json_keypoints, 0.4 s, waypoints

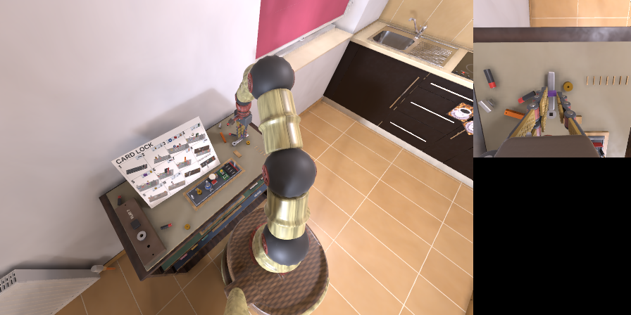R 627 -214 70, 0 0 -100, -97 -25 0, 19. Base. Camera 42 154 901, 47 -26 -84, -49 -87 0
{"arm": {"points": [627.3, -214.2, 190.4, 645.7, -209.4, 70.4, 608.3, -219.2, 70.5]}, "base": [0.0, 0.0, 0.000]}

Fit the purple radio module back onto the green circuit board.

{"arm": {"points": [566.2, -145.5, 209.6, 576.1, -135.4, 89.6, 554.1, -155.5, 89.7]}, "base": [-0.1, 0.1, 0.000]}
